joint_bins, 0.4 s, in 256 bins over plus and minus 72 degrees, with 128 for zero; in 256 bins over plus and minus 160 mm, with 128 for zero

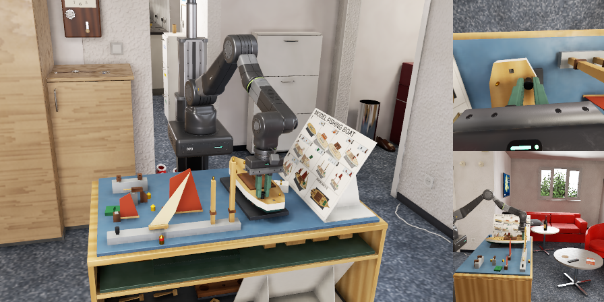R joints -11 64 48 -1 66 7, 751 61 109, 4 -1 -100, 7 -100 2, 16. Torso joints 480. Base. Camera 1912 -375 713, -90 24 -35, 25 97 3

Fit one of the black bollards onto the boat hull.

128 128 128 128 128 128 63 128 128 128 128
